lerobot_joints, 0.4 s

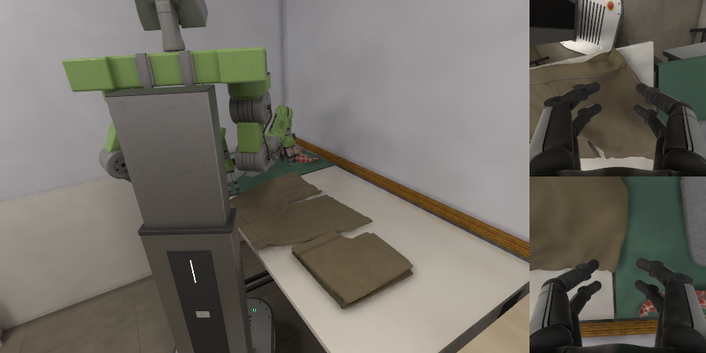R joints 14 -6 74 40 42 -127 -1, 544 -330 108, 10 -8 -99, 86 51 4, 52, tips 19 -34 147, 18 34 147, -18 34 147, -18 -34 147. L joints -46 -29 56 93 124 151 3, 292 -63 88, -1 -15 -99, 96 28 -6, 50, tips 18 33 146, 18 -33 147, -18 -33 147, -18 33 147. Torso joints 709. Base. Camera -809 -287 684, 89 6 -44, 4 -100 -6
{"right_j1.pos": 14.2, "right_j2.pos": -6.3, "right_j3.pos": 74.0, "right_j4.pos": 40.4, "right_j5.pos": 41.7, "right_j6.pos": -126.9, "right_j7.pos": -0.6, "right_grip.pos": 41, "right_thumb_x.pos": 18.6, "right_thumb_y.pos": -33.7, "right_thumb_z.pos": 146.6, "right_index_x.pos": 18.4, "right_index_y.pos": 34.2, "right_index_z.pos": 146.9, "right_middle_x.pos": -18.4, "right_middle_y.pos": 33.9, "right_middle_z.pos": 146.9, "right_ring_x.pos": -18.4, "right_ring_y.pos": -34.0, "right_ring_z.pos": 146.9, "left_j1.pos": -46.1, "left_j2.pos": -29.5, "left_j3.pos": 56.4, "left_j4.pos": 93.2, "left_j5.pos": 124.3, "left_j6.pos": 151.3, "left_j7.pos": 3.1, "left_grip.pos": 39, "left_thumb_x.pos": 18.4, "left_thumb_y.pos": 33.1, "left_thumb_z.pos": 146.4, "left_index_x.pos": 18.4, "left_index_y.pos": -32.6, "left_index_z.pos": 146.9, "left_middle_x.pos": -18.4, "left_middle_y.pos": -33.0, "left_middle_z.pos": 146.8, "left_ring_x.pos": -18.4, "left_ring_y.pos": 32.9, "left_ring_z.pos": 146.8, "t1.pos": 708.8, "forward.pos": 0.0, "left.pos": 0.0, "turn_left.pos": 0.0}

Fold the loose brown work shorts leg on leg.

{"right_j1.pos": 15.3, "right_j2.pos": -1.4, "right_j3.pos": 68.5, "right_j4.pos": 37.1, "right_j5.pos": 41.7, "right_j6.pos": -125.9, "right_j7.pos": 1.7, "right_grip.pos": 41, "right_thumb_x.pos": 18.6, "right_thumb_y.pos": -33.2, "right_thumb_z.pos": 146.8, "right_index_x.pos": 18.4, "right_index_y.pos": 33.9, "right_index_z.pos": 146.9, "right_middle_x.pos": -18.4, "right_middle_y.pos": 34.3, "right_middle_z.pos": 147.0, "right_ring_x.pos": -18.4, "right_ring_y.pos": -34.4, "right_ring_z.pos": 147.0, "left_j1.pos": -46.6, "left_j2.pos": -28.5, "left_j3.pos": 55.1, "left_j4.pos": 91.1, "left_j5.pos": 122.5, "left_j6.pos": 151.2, "left_j7.pos": 17.3, "left_grip.pos": 40, "left_thumb_x.pos": 18.4, "left_thumb_y.pos": 33.1, "left_thumb_z.pos": 146.9, "left_index_x.pos": 18.4, "left_index_y.pos": -32.9, "left_index_z.pos": 147.0, "left_middle_x.pos": -18.4, "left_middle_y.pos": -33.5, "left_middle_z.pos": 147.0, "left_ring_x.pos": -18.4, "left_ring_y.pos": 33.5, "left_ring_z.pos": 147.0, "t1.pos": 712.5, "forward.pos": 0.1, "left.pos": 0.0, "turn_left.pos": 0.0}
